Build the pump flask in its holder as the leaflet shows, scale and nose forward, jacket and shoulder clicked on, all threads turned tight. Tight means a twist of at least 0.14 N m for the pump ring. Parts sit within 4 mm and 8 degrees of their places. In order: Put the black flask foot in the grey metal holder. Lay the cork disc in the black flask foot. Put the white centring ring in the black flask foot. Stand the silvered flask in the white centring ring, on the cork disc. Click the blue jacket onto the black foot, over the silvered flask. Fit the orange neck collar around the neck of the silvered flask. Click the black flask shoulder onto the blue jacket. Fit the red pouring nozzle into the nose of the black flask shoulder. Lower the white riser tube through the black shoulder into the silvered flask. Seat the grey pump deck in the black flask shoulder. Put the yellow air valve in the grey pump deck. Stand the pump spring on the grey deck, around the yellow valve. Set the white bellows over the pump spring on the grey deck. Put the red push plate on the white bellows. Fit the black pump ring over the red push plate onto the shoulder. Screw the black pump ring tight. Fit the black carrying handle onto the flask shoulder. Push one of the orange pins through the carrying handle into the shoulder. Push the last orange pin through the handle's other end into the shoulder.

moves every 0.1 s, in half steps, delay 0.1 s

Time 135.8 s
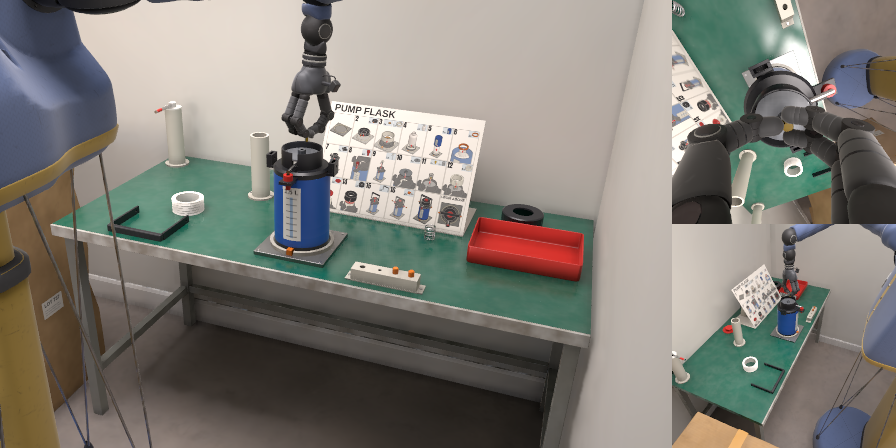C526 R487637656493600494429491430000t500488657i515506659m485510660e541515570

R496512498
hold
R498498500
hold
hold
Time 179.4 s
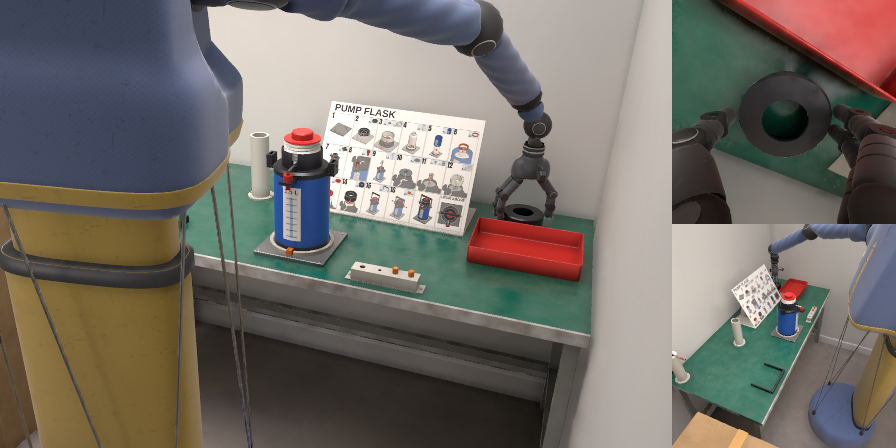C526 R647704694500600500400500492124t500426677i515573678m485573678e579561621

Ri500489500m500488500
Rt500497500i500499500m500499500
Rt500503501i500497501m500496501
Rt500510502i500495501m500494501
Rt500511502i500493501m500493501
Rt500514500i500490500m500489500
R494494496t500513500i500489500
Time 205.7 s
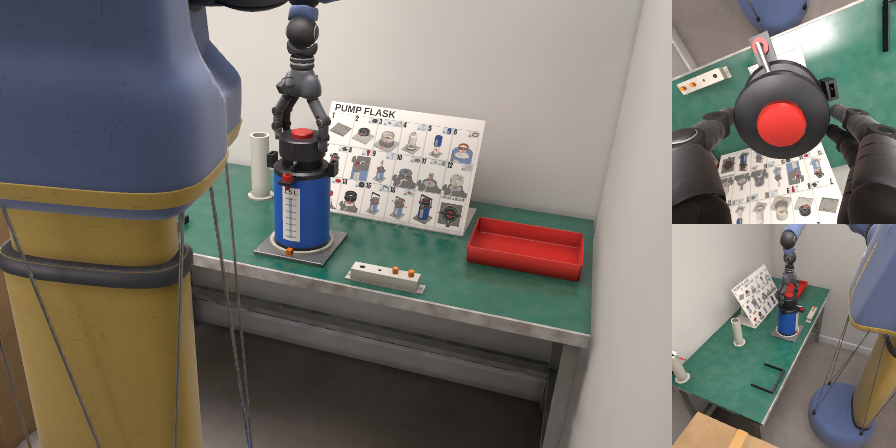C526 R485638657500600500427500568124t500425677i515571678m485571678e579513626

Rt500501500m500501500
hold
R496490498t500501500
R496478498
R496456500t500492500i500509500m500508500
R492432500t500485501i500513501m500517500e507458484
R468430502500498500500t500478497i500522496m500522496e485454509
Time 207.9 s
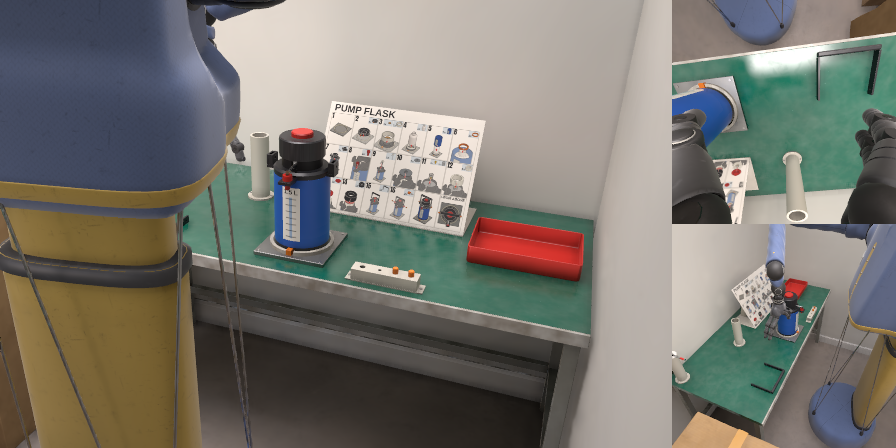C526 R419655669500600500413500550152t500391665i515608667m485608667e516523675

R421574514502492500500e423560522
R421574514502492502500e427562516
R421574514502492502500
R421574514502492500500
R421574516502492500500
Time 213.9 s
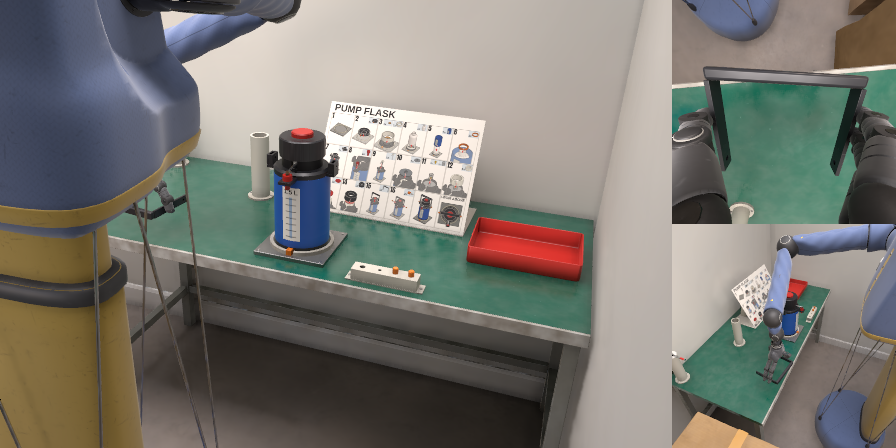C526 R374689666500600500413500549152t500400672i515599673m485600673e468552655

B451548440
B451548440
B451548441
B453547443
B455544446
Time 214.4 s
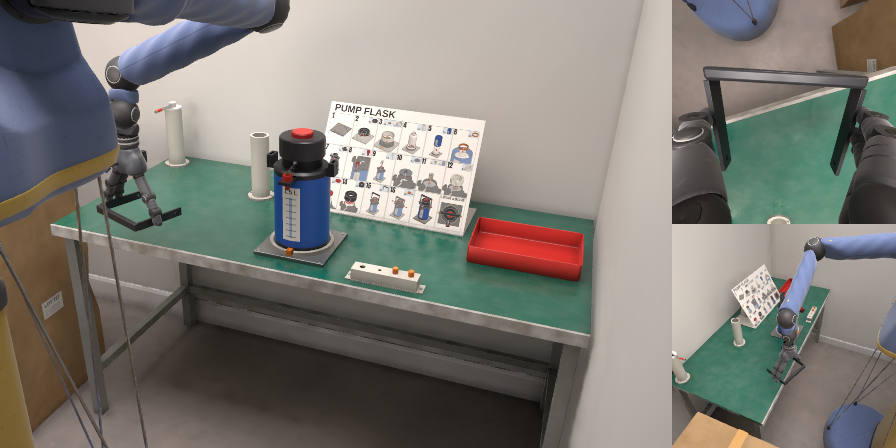C526 R373689650500600500426500567152t500400672i515599673m485600673e463552619

B459540451
Rm500493503 B464534457
B470529464
B476523472
B483516480
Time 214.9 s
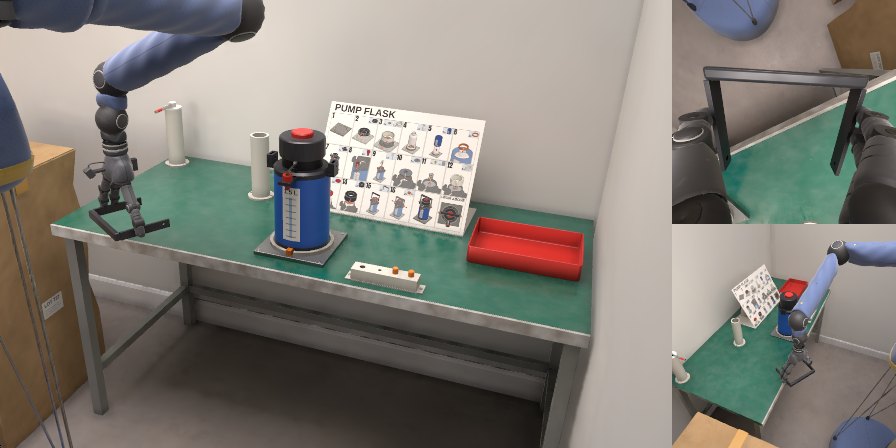C526 R370689638500600500439500579152t500400672i515599673m485600672e453552591

B490509489
hold
hold
hold
hold
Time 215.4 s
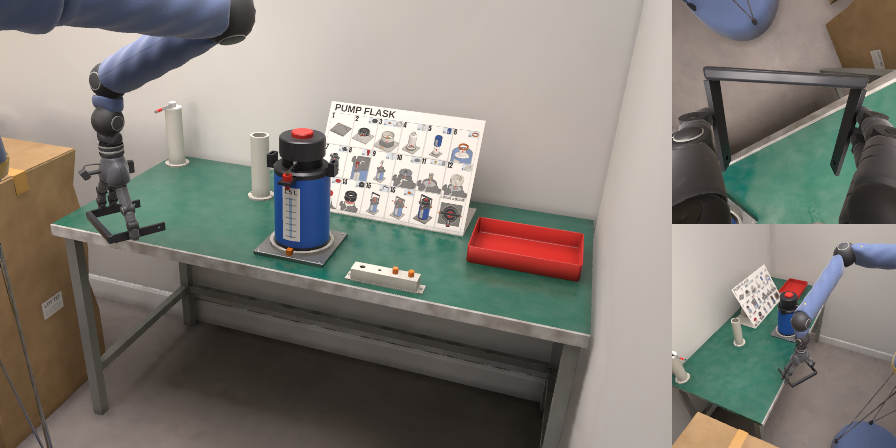C526 R369690636500600500442500581152t500400672i515599673m485600672e449552585

hold
hold
hold
hold
R500492500502502502500
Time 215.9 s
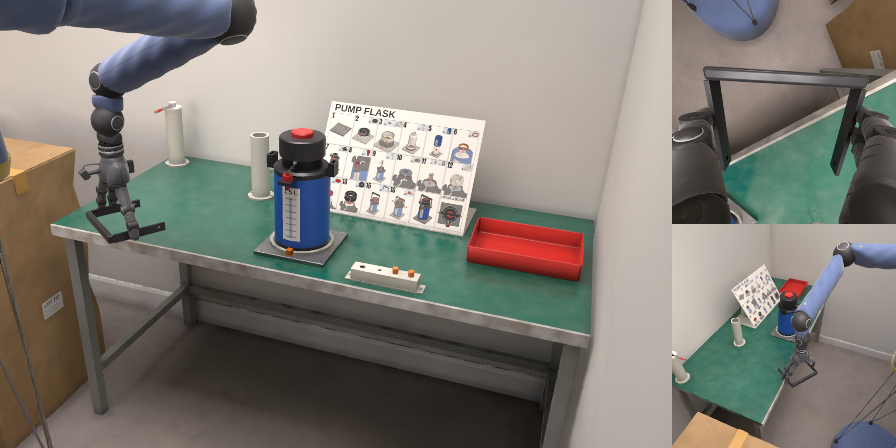C526 R369689636500600500442500581152t500400672i515599673m485600672e449552586

R500486500508506502500
R502476500514514505500
R504464498518520509500
R512456501521524511500
R518452503523526513500
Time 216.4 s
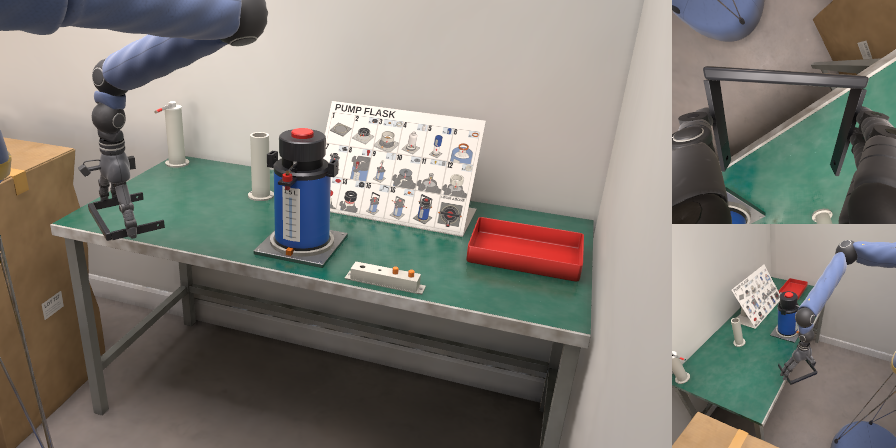C526 R369685636496600509450491586152t500400672i515599673m485600672e457551580

R524448503523526515500e574494432
R528446505521526515500e572494430
R534444506519528515500e570496426
R538444508519528517500e568500420
R544442510519528517500e567502415
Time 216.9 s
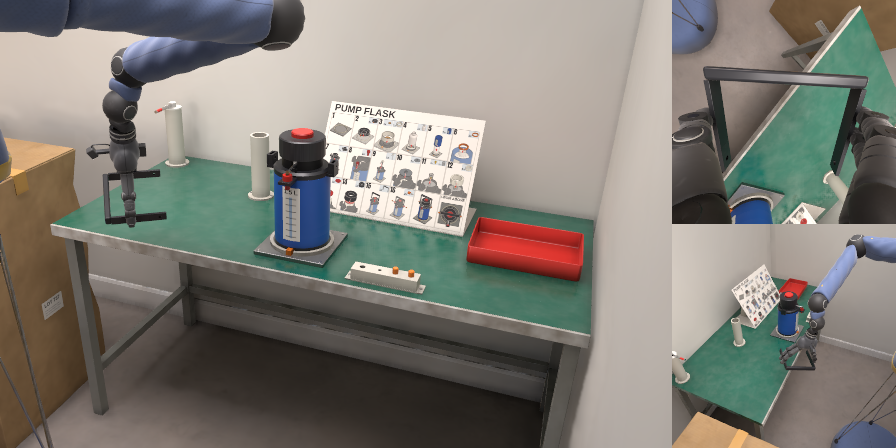C526 R377671638489595530475468591152t500400672i515599673m485600672e475550563

R548442511519528517500e561502415
R552440509517528519500e561500409
R555440511517528519500e557502407
R559442511515528519500e551506407
R559440511515528521500e547508404
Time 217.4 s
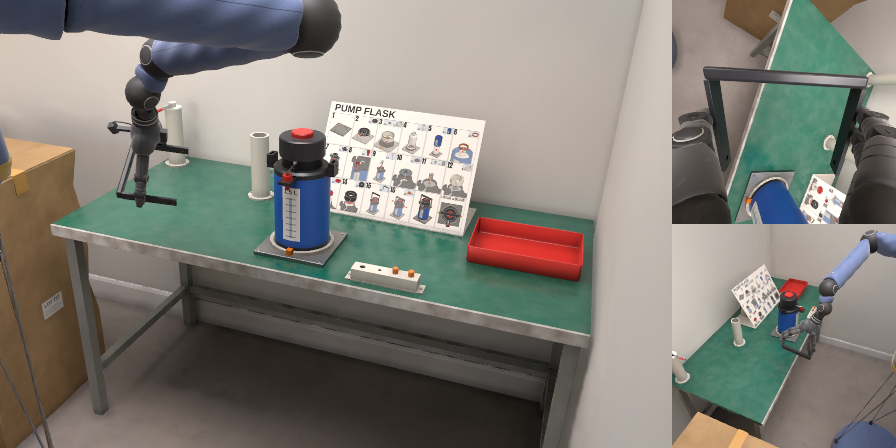C526 R390655641484586549507452587152t500400672i515599673m485600672e491549542

R563440513515530521500e543504408
R565442514515530521500e537504412
R569442514515528521500e531506412
R571442516515528521500e529506413
R573442514515528521500e522508417
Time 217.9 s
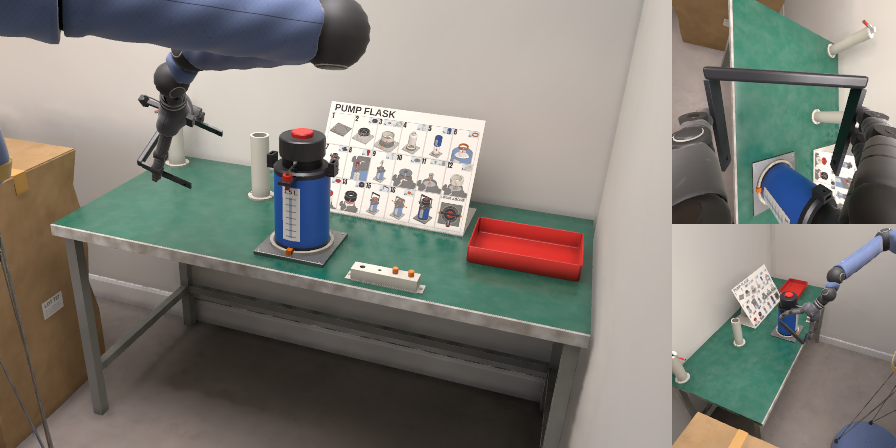C526 R408640645484576563539446575152t500400672i515599673m485600672e502549519

R573442514515528521500e520508419
R575446514515528521500e516508425
R577448514515528521500e514508429
R577450516515528521500e512512433
R577452516515528521500e509510438
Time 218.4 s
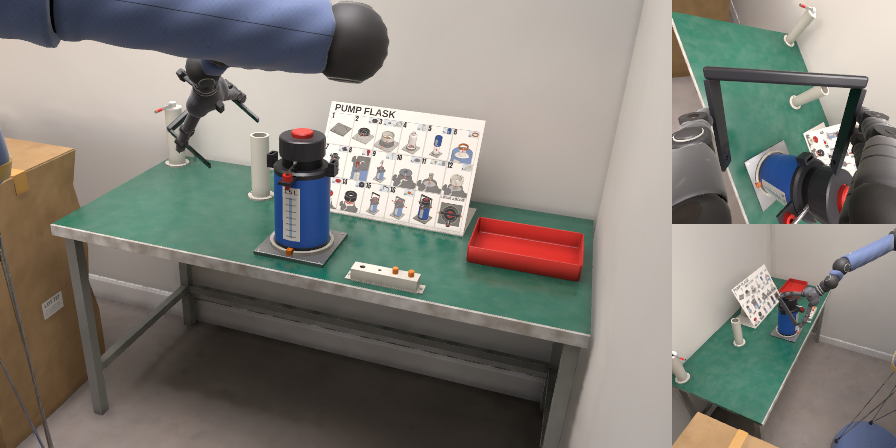C526 R430625650489565575567449554152t500400672i515599673m485600672e507549500

R577456514515528521500
R577460512515528521500
R575464514517528521500
R575470514517528519500e500520458
R573474512517528519500e500518462
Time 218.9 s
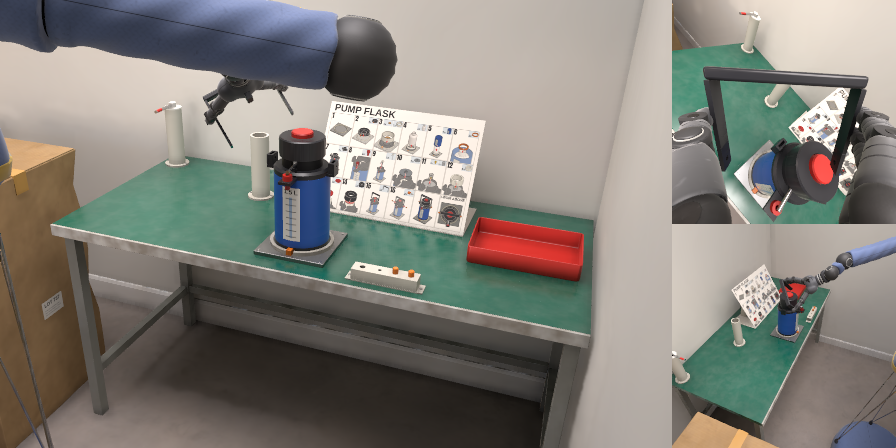C526 R452614654498553585587460528152t500400672i515599673m485600672e509553486

R570480510517528519500e498526464
R568488510519528519500e494538468
R566494510521528519500e492542472
R560506507521526519500
R554516507521526517500
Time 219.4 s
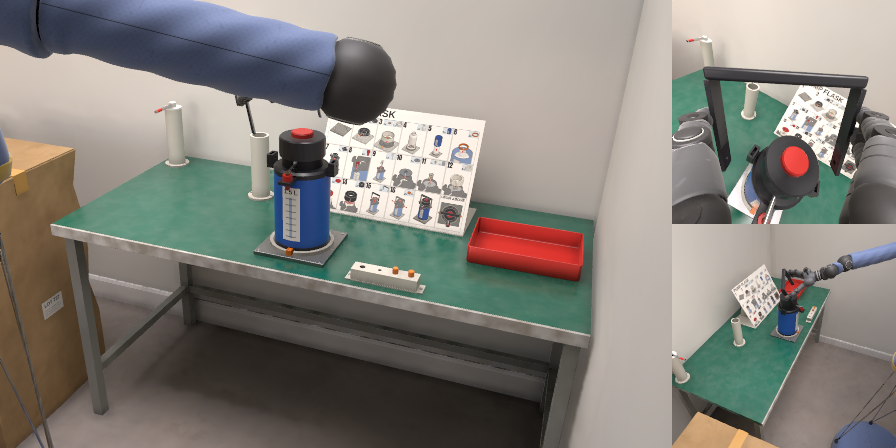C526 R472610658511541591597476499152t500400672i515599673m485600672e508559479

R544530504523526515500
R536544502525526515500e476576495
R526556497525524513500e472580501
R514560497523520511500e470580504
R504550496518516507500t500513506i500488506m500494503e472568508
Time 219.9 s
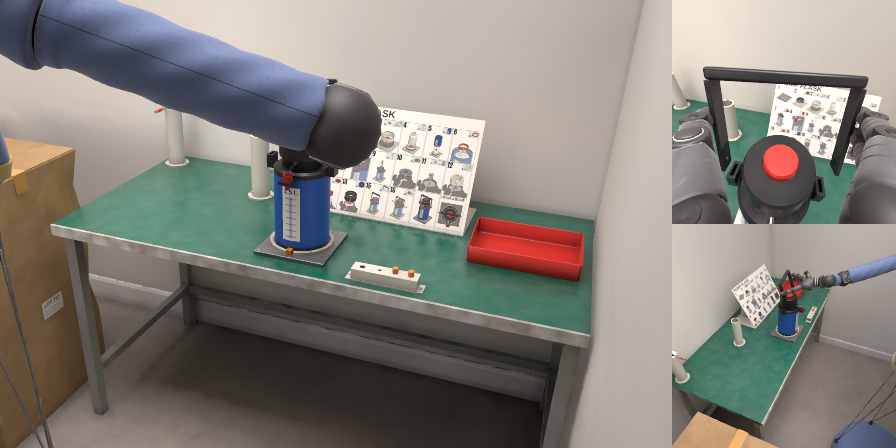C526 R485619659527526593596494473152t500400672i515599673m485600672e503576476

R498534496512510503500e479546509
R496514498508506500500
R496504500
hold
hold
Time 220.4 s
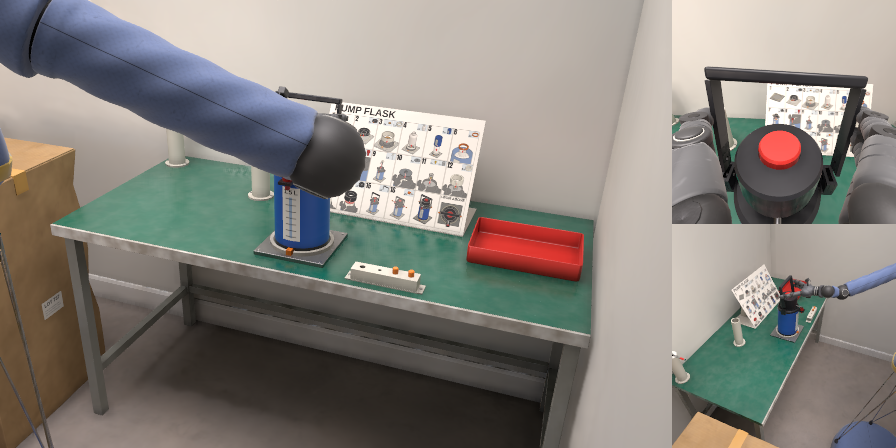C526 R486627658534518592594501465152t500401672i515600673m485600672e499586477

hold
hold
R494496500
R492496500
hold
hold
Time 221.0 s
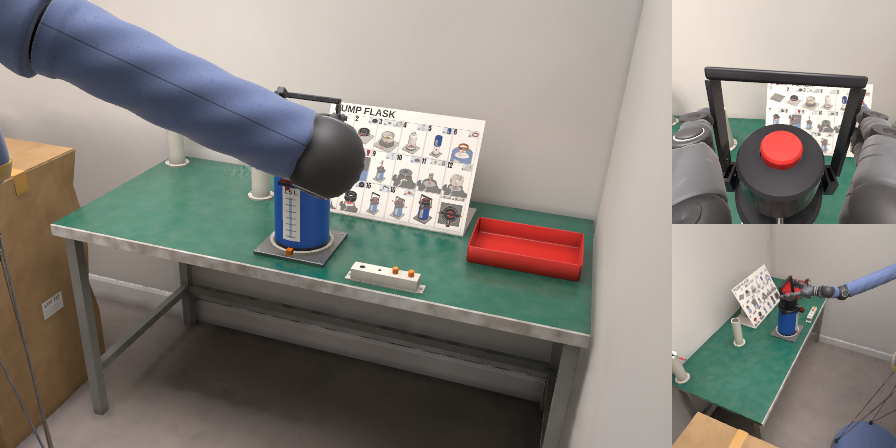C526 R486627658534518592594501465152t500401672i515600673m485600672e499586478

hold
R496500500500500498500
R494506500502500496500
R494508498504500496500
R494510498504500498500
R496508498
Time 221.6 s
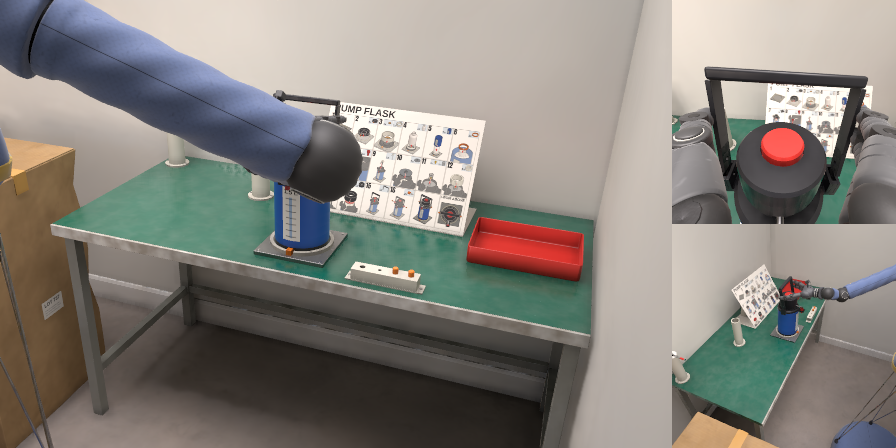C526 R485628658534516593594500465152t500401672i515600673m485600672e498588478

R496506500
R498502502
R496502502
R496500502
R496500502
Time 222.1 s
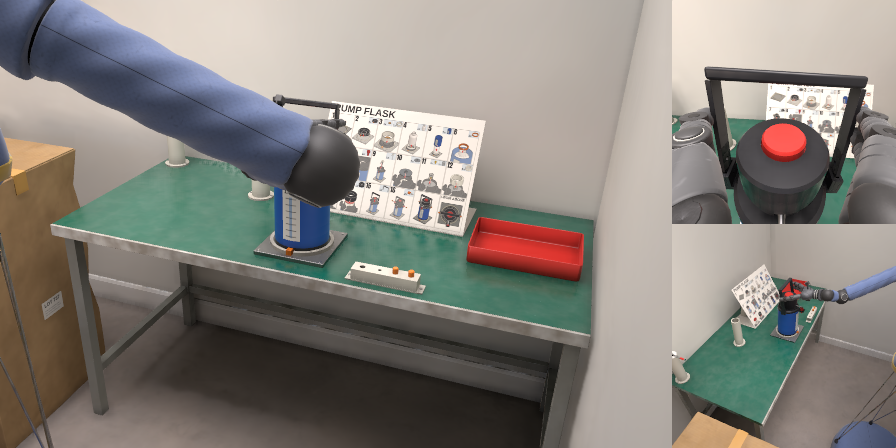C526 R485630658534515593594500465152t500401672i515600673m485600672e497590478

R498498502
R500498502502500498500
R498500500504500498500
R496504496506500496500e496508500
R492506492512500495500e490518499
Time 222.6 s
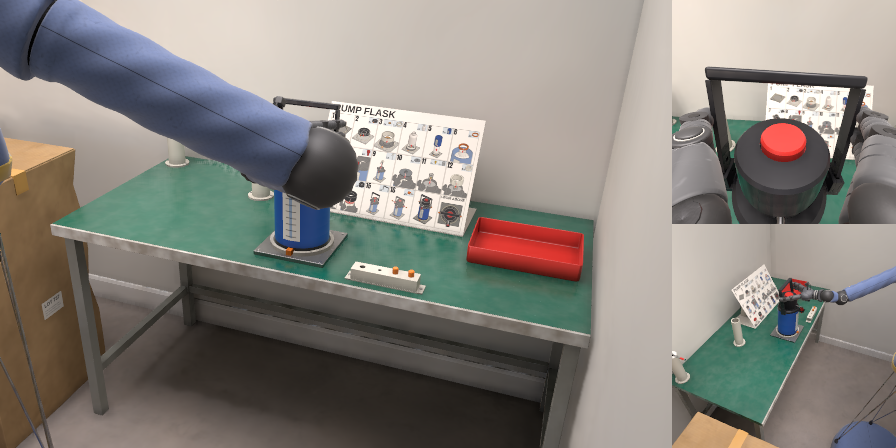C526 R485631658534513593594500465152t500401672i515600673m485600672e497591479

R491506487516500495500e486526497
R493504490
hold
R498498500502500498500
hold
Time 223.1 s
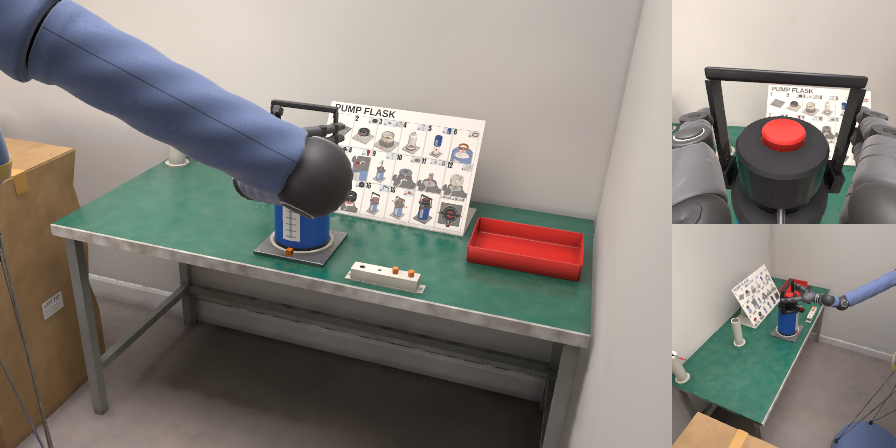C526 R485632656534505594594500466152t500401672i515600673m485600672e495594478

hold
R496498500502500498500
R494502498504500498500
R494506496506500498500
R494506496506500498500t500512505i500486505m500492503
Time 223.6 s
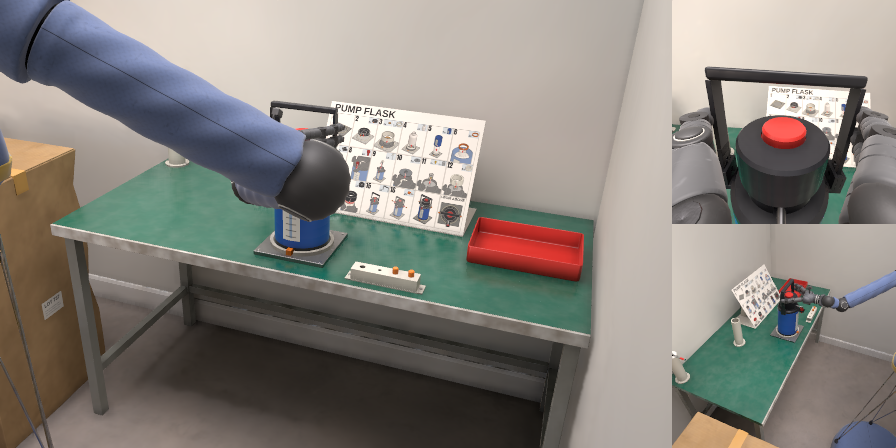C526 R484633656534502594594500466152t500401672i515600673m485600672e494595478

R496504496506502496500
R496504496
R496508498504500498500
R496512498
R496514498
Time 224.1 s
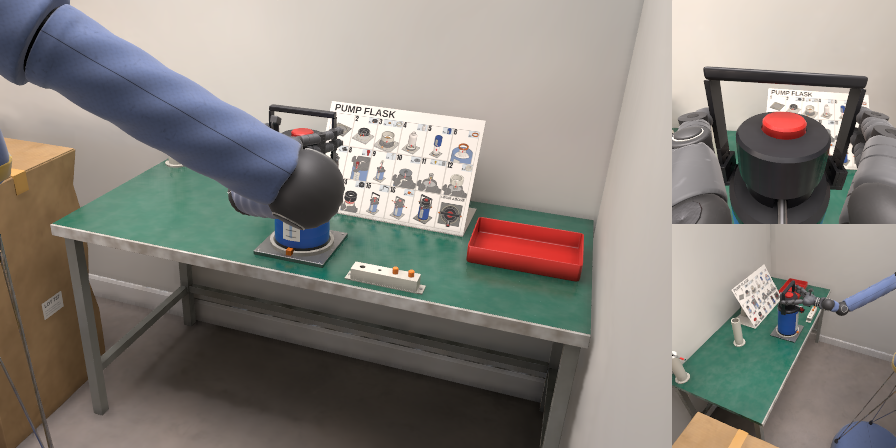C526 R484635655535498594594500465152t500400672i515599673m485599672e492599479

R496510498502500500500
R496504500
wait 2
R496498500t500509505i500491505m500495503
Rt500503502i500497502m500498501
Rt500499499i500500499m500501499
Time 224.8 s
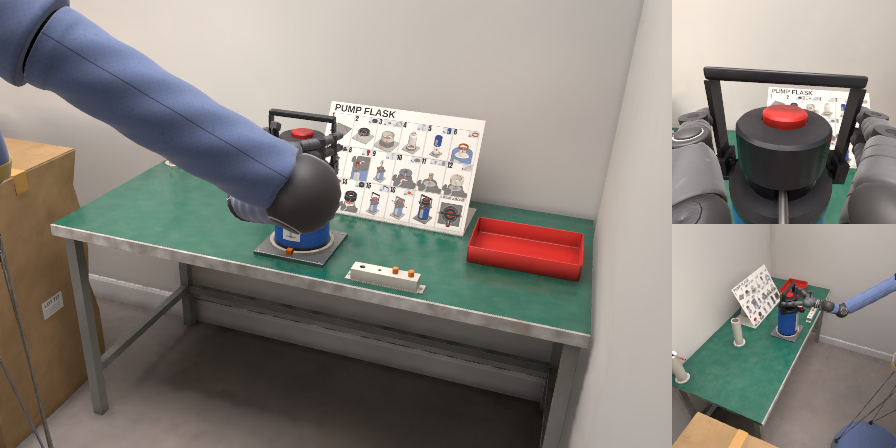C526 R484638655535497594594500465152t500400672i515599673m485600672e491601479

Rt500498498i500501498m500502498
Rt500498498i500502498m500502498
hold
R496498498t500495497i500505497m500505497
R493498488t500494496i500505496e502496494
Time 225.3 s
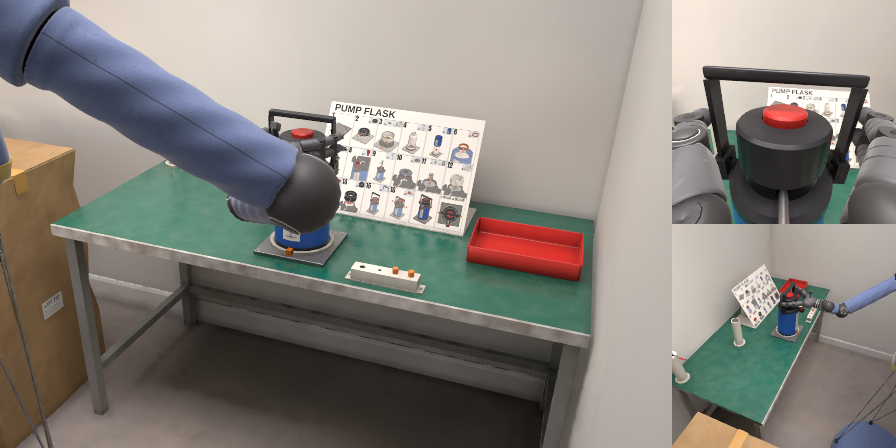C526 R484638655534497594594500465152t500397670i515602671m485602670e491601479

R487498473500500498500t500503502i500497502m500499501e505494482
R479498451496500496500t500512508i500489508m500490508e506492462
R470502430490500493500i500490507e507488444
R466504424483500487500t500511506i500489507m500488508e513478439
R468506428475500481500t500510503i500487504m500485504e517468443
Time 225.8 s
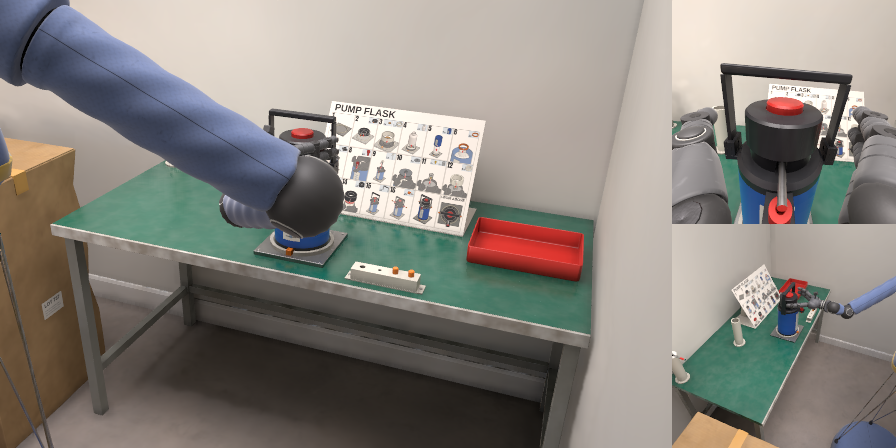C526 R480638645535499594594497465152t500403674i515597674m485599674e492599471

R475508435471498476500t500508501i500488502m500484502e519462449
R485508441471498474500i500489500m500488500e517460451
R495512446471496474500i500489500m500489500e516460455
R505512450471496476500t500505500i500488500m500489500e518454457
R512514455471496476500t500510500i500488500m500488500e516456461
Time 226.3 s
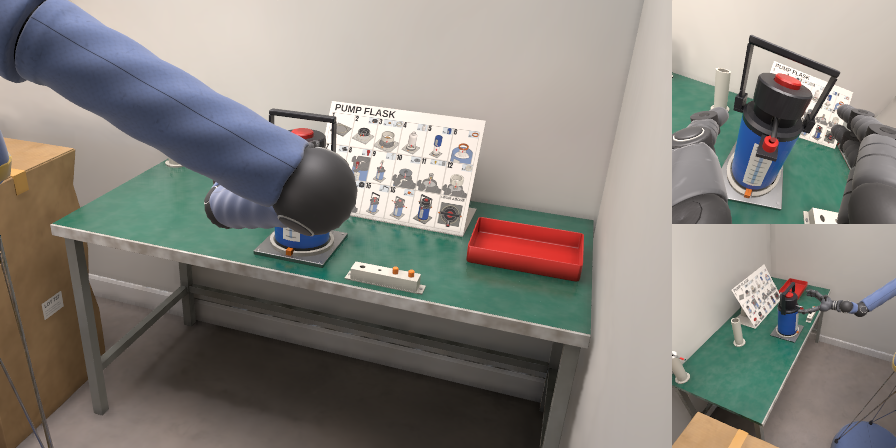C526 R475642627535515592590469471142t500414676i515578678m485577678e496590458

R518514459473494475500t500511500i500489500m500489500e514456465
R526516463473494475500t500510500i500488500m500489500e516454467
R530518468473494475500t500509500i500488500m500488500
R536518470473494475500t500509500i500488500m500488500
R542518472473492475500t500509500i500488500m500488500
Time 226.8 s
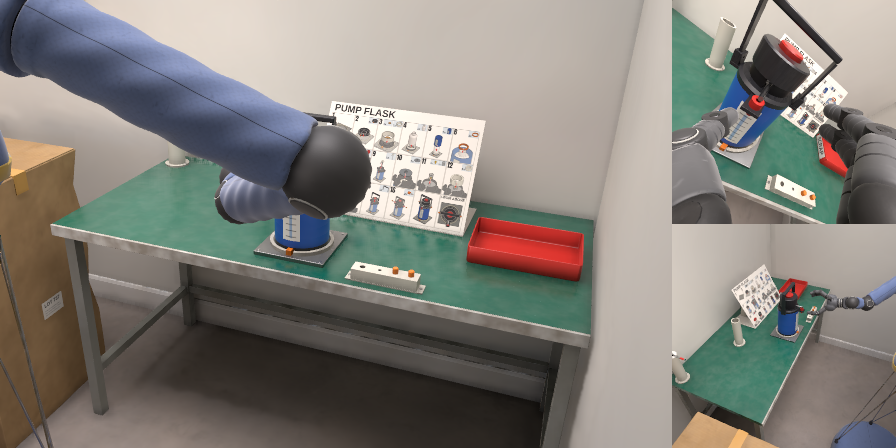C526 R482647616536529589581443485108t500429677i515560678m485559678e500580449

R545520476473492475500t500510500i500488500m500488500
R547520480473492473500t500510500i500488500m500488500e513462491
R549522481473492473500t500510500i500488500m500488500e512462495
R553522485473492475500t500510500i500488500m500488500
R553524487473492475500t500510500i500488500m500488500
